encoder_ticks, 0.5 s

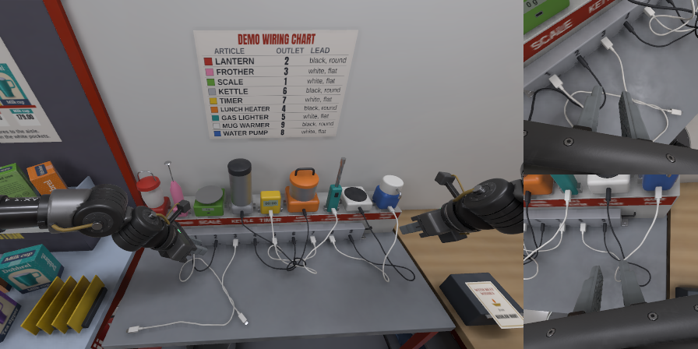R joints 118 73 -120 126 -58 -14 -54, 498 -407 247, 50 12 -86, 24 -97 0, 23. L joints 92 41 -112 114 -37 -17 -78, 542 154 147, 35 -43 -83, -79 -61 -1, 24. Torso joints 842. Base. Head -3 36. Camera 138 -5 694, 81 -4 -59, -5 -100 0
3395,2876,686,3481,1383,1894,1430,23,3095,2517,771,3347,1627,1855,1160,24,842,0,0,2048,2014,2457

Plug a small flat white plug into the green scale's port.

3395,2876,686,3481,1383,1894,1429,23,3090,2459,737,3250,1654,2154,758,24,842,0,0,2048,2014,2457
